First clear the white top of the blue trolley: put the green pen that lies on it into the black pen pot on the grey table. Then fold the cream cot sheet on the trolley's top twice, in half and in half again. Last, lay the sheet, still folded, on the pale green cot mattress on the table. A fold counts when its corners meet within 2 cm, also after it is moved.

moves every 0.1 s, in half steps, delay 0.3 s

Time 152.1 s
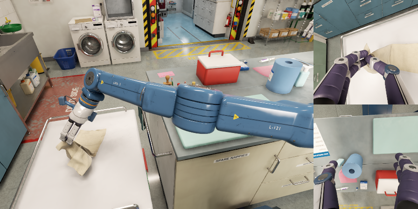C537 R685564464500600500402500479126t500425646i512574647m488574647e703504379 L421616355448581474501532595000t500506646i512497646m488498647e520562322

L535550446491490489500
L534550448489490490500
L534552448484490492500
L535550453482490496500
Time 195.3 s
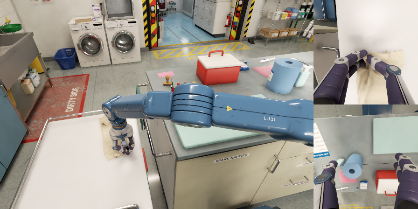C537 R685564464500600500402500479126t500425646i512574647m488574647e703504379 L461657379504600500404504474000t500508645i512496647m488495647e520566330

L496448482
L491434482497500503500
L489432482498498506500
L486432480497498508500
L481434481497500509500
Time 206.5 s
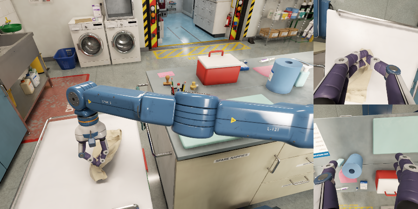C537 R685564464500600500402500479126t500425646i512574647m488574647e703504379 L445628346500597476405492469000t500507644i512497646m488495647e520565323

L517494489
hold
hold
hold
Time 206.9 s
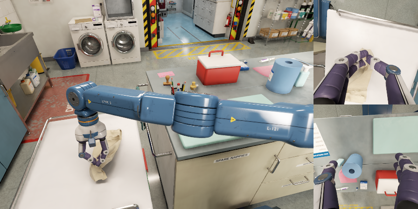C537 R685564464500600500402500479126t500425646i512574647m488574647e703504379 L445628346500597476405492469000t500507644i512497646m488495647e520565323

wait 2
L537504485492498493500
L559516482484496484500
L567524483481494481500
L569526483482494479500
L568530481484494478500
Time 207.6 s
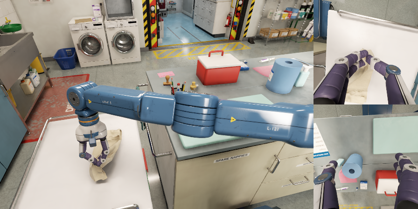C537 R685564464500600500402500479126t500425646i512574647m488574647e703504379 L448630345504596473405495468000t500507644i512497646m488495647e520565324

L564532479486494480500
L560536480486494485500
L558538479490494486500
L555538481489494488500
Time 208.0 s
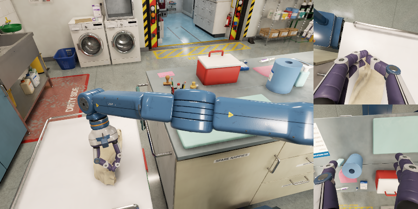C537 R685564464500600500402500479126t500425646i512574647m488574647e703504379 L458636344518591462406504465000t500507644i512497646m488495647e520566327

L553540480491494490500
L551538481492496493500
L542530483494498498500
L529512484
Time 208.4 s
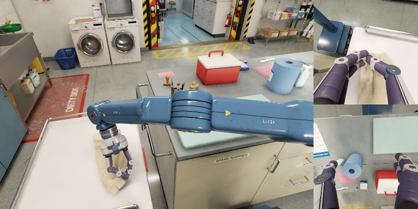C537 R685564464500600500402500479126t500425646i512574647m488574647e703504379 L468646343529585455409511461000t500507644i512497646m488495647e519569329

hold
hold
L511488487
hold
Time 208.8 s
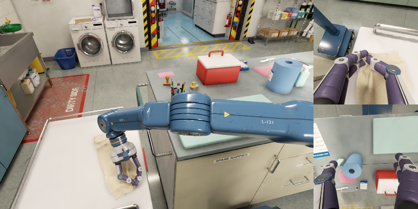C537 R685564464500600500402500479126t500425646i512574647m488574647e703504379 L475654342532581451409511459000t500507644i512497646m488495647e519571328

hold
hold
hold
hold
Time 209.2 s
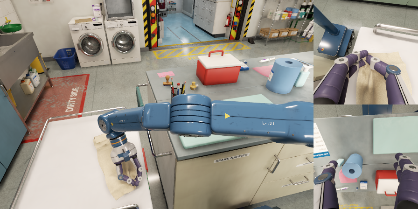C537 R685564464500600500402500479126t500425646i512574647m488574647e703504379 L475654342532582452410511459000t500507644i512497646m488495647e519571327

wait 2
Lt500481489i500514492m500516491
Lt500499497i500496498m500498497
L511488487t500521501i500481501m500478500
Lt500525502i500474501m500471500
Lt500530502i500475501m500472501
Lt500516500i500480500m500484500
Li500489500
Lm500499500
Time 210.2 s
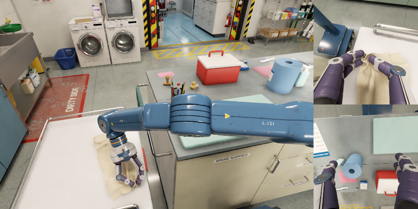C537 R685564464500600500402500479126t500425646i512574647m488574647e703504379 L475654342532582452409511459021t500521645i512484646m488480647e519571327

hold
hold
L509488486
hold
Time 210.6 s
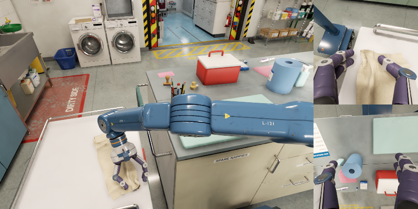C537 R685564464500600500402500479126t500425646i512574647m488574647e703504379 L475654342532582452410511459054t500536645i512465647m488465647e519571327

L511486487
L509486486
L507484485
L506482487
L506468489
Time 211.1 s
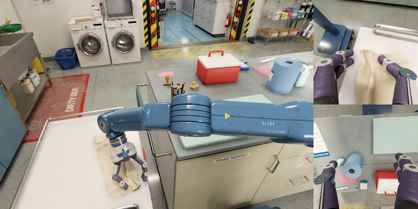C537 R685564464500600500402500479126t500425646i512574647m488574647e703504379 L475654342532582452410511459054t500536645i512465647m488465647e519571327

L504444495502498501500
L496426507506488506500
L488418523511472517500
L485428533512456527500
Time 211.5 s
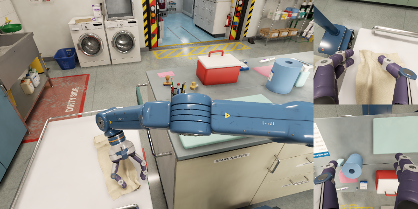C537 R685564464500600500402500479126t500425646i512574647m488574647e703504379 L473650342532582452410511459054t500536645i512465647m488465647e519570327

L485446533507444534500
L485458533504436537500
L484460535502432537500
L485462533503432535500
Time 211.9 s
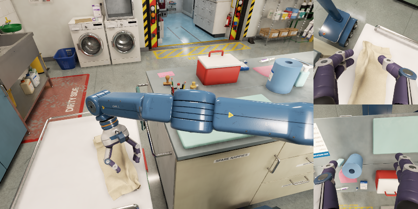C537 R685564464500600500402500479126t500425646i512574647m488574647e703504379 L468637350529589466421502439054t500536645i512465647m488465647e520566326

L487462533506432534500
L487462533506432532500
L485462533506430532500
L484464535507428530500
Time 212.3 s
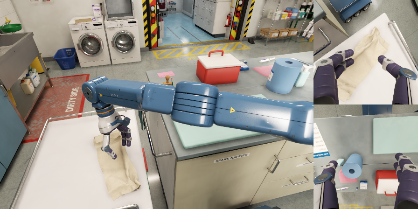C537 R685564464500600500402500479126t500425646i512574647m488574647e703504379 L461629362516597481468487406054t500536645i512465647m488465647e521561327

L484466535507430528500
L488470528506440521500
L494476519504452514500
L499484508501468509500
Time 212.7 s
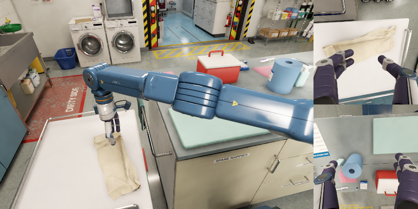C537 R685564464500600500402500479126t500425646i512574647m488574647e703504379 L454622373502599490521490403054t500536645i512465647m488465647e522556331

L507490498
hold
L513496486
hold
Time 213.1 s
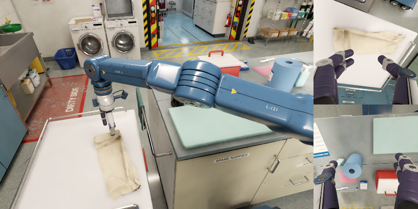C537 R685564464500600500402500479126t500425646i512574647m488574647e703504379 L451619377497600491545493411054t500536645i512465647m488465647e523555337

hold
hold
hold
L513498486
hold
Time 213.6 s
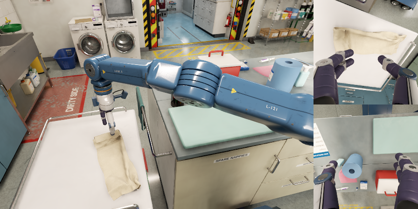C537 R685564464500600500402500479126t500425646i512574647m488574647e703504379 L451619377497600491544493411054t500536645i512465647m488465647e523555337

hold
hold
L508526488503498503500
L502556488505498504500
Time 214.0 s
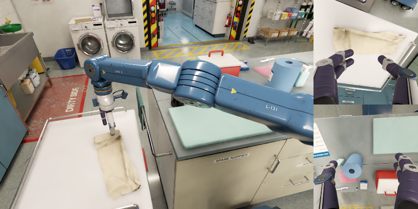C537 R685564464500600500402500479126t500425646i512574647m488574647e703504379 L451619377497600491544493411054t500536645i512465647m488465647e523555337

L496574486505498504500
L494582487507498504500
L493586489507498504500
L495580490506498506500
